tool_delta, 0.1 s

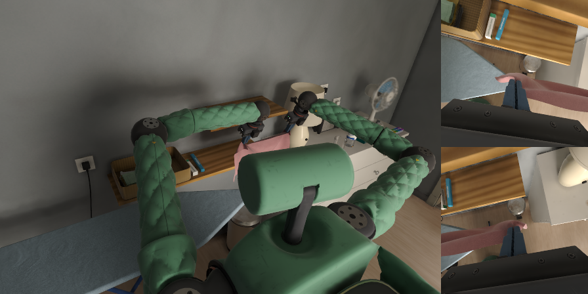R 384 693 1308, -21 92 33, 86 1 52, 2. L 146 692 1170, -20 92 33, 85 0 52, 2. Base. Camera 975, 2 53 85, 100 -4 0

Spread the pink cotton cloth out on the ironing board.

R501501501500500500499 L501500502500500500498 B493500500
